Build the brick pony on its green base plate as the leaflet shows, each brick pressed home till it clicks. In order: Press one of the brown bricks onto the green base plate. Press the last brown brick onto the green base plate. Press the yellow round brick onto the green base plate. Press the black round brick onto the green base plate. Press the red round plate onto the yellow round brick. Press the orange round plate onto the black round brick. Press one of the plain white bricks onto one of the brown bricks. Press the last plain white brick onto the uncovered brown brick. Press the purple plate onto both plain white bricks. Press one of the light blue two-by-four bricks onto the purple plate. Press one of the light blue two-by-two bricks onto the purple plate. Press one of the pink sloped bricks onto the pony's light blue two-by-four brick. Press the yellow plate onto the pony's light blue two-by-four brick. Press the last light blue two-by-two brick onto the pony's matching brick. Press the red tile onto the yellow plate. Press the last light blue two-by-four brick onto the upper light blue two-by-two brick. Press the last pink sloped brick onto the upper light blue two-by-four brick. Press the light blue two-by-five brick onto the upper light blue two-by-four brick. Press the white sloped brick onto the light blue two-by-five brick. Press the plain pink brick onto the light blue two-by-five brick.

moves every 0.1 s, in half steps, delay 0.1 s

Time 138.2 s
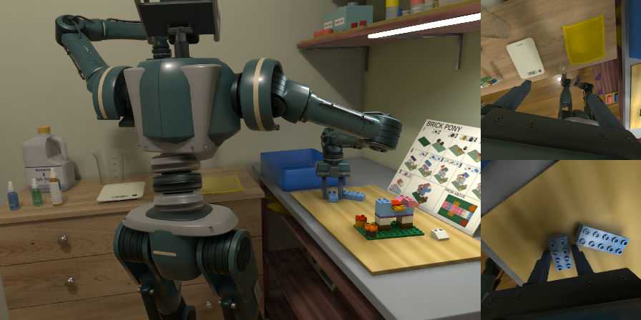C512 R571608569500600500599500490041e586540496 L425514609500600501595500468110e362460567

hold
R500500500500500500460
hold
hold
hold
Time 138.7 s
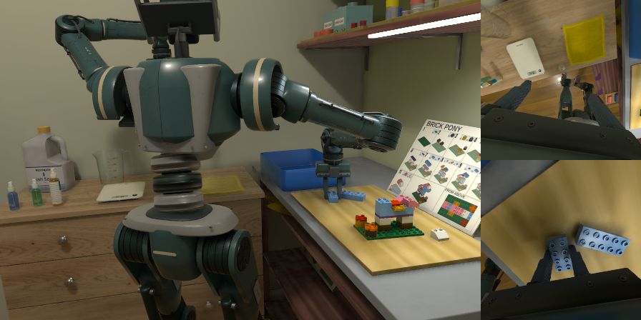C512 R571608569500600500599500490031e586540496 L425514609500600501595500468110e362460567

R500490500
R501476497
R504460487500510500500
R509450464500526500500
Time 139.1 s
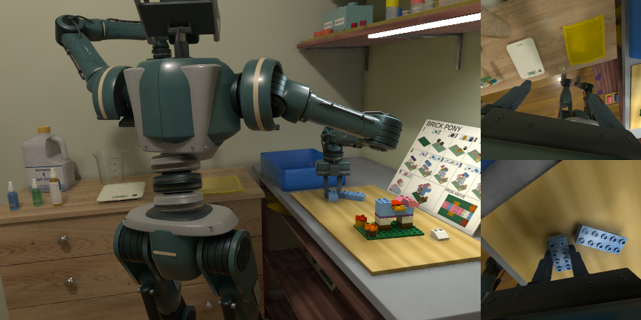C512 R571605569500600500599500490031e586539496 L425514609500600501595500468110e362460567

R516448438500540500500
R522454415498550501500
R525458402498554501500
R524462398498556501500
